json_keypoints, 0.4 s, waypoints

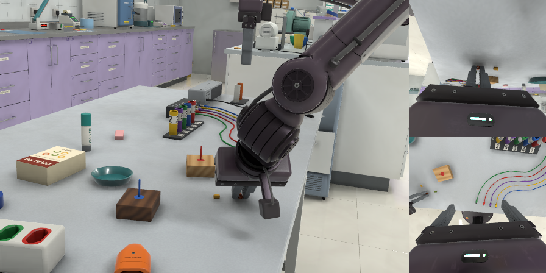R 549 -49 223, 0 0 -100, 0 -100 0, 110. L 537 224 16, 15 -69 -70, 98 21 0, 7. Camera 532 974 313, 9 -96 -26, -99 -11 5
{"right": {"points": [549.3, -48.8, 342.6, 549.1, 15.7, 222.4, 549.0, -114.3, 222.9]}, "left": {"points": [519.1, 307.5, 100.1, 550.6, 227.2, 15.5, 523.8, 221.3, 15.6]}}

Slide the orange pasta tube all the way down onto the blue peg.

{"right": {"points": [549.3, -49.1, 342.8, 549.1, 15.7, 222.7, 549.2, -114.3, 222.8]}, "left": {"points": [534.5, 311.4, 179.9, 581.4, 242.4, 92.6, 555.9, 242.0, 83.4]}}
